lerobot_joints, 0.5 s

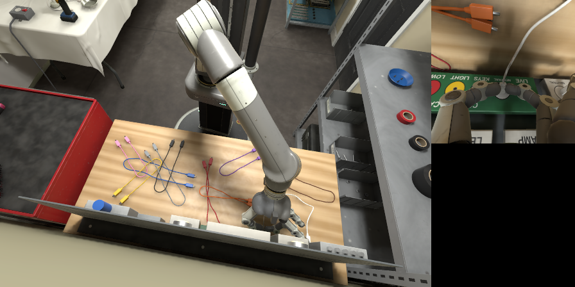R joints -5 36 43 98 -72 46 -33, 641 372 910, 48 12 -87, -20 98 3, 6, tips 0 -16 156, 30 128 154, 0 13 159, -30 126 156. Torso joints 645. Base. Camera 760 216 1666, -45 -11 -89, -30 95 3
{"j1.pos": -5.4, "j2.pos": 35.7, "j3.pos": 42.6, "j4.pos": 97.5, "j5.pos": -72.1, "j6.pos": 46.4, "j7.pos": -33.5, "grip.pos": 4, "thumb_x.pos": 0.0, "thumb_y.pos": -16.4, "thumb_z.pos": 156.5, "index_x.pos": 30.3, "index_y.pos": 127.9, "index_z.pos": 153.8, "middle_x.pos": 0.0, "middle_y.pos": 13.2, "middle_z.pos": 159.2, "ring_x.pos": -30.3, "ring_y.pos": 126.0, "ring_z.pos": 155.8, "t1.pos": 645.2, "forward.pos": 0.0, "left.pos": 0.0, "turn_left.pos": 0.0}

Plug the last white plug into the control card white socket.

{"j1.pos": -5.7, "j2.pos": 37.2, "j3.pos": 42.2, "j4.pos": 95.4, "j5.pos": -72.1, "j6.pos": 46.8, "j7.pos": -34.8, "grip.pos": 0, "thumb_x.pos": 0.0, "thumb_y.pos": 2.6, "thumb_z.pos": 144.2, "index_x.pos": 30.3, "index_y.pos": 125.9, "index_z.pos": 155.8, "middle_x.pos": 0.0, "middle_y.pos": -18.8, "middle_z.pos": 135.8, "ring_x.pos": -30.3, "ring_y.pos": 130.3, "ring_z.pos": 151.5, "t1.pos": 645.0, "forward.pos": 0.2, "left.pos": 0.0, "turn_left.pos": 0.0}
